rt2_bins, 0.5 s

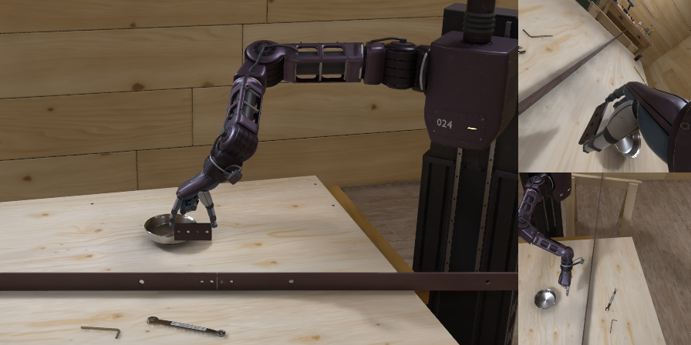R 521 -432 99, 1 1 -100, 52 -86 0, 53, tips 13 -5 105, 13 83 105, 6 38 52, -8 36 47, -18 35 43. Camera 1873 494 886, -80 -46 -38, -50 87 2

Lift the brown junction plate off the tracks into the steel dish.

0 92 64 124 128 125 130 135 128 128 128 128 128 128 128 128 128 128 128 128 128 128 128
